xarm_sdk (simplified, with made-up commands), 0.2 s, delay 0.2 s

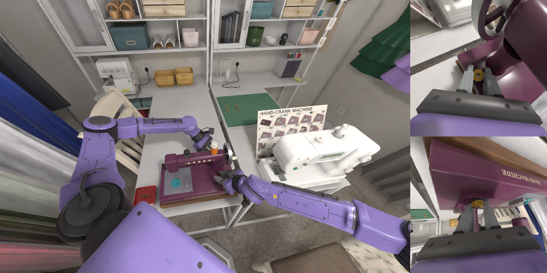R 404 138 124, 22 70 -68, -96 29 0, 25. L 493 216 124, 2 -70 -71, -100 -3 0, 25. Base. Camera 118 42 720, 58 35 -74, 52 -85 0
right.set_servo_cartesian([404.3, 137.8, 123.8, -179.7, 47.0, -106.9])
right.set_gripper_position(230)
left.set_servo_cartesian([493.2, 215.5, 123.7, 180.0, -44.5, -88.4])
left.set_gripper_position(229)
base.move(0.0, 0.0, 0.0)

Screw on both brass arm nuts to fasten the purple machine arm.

right.set_servo_cartesian([402.4, 138.5, 125.6, -180.2, 46.7, -144.4])
right.set_gripper_position(0)
left.set_servo_cartesian([494.1, 215.8, 124.5, 180.3, -44.9, -125.8])
left.set_gripper_position(3)
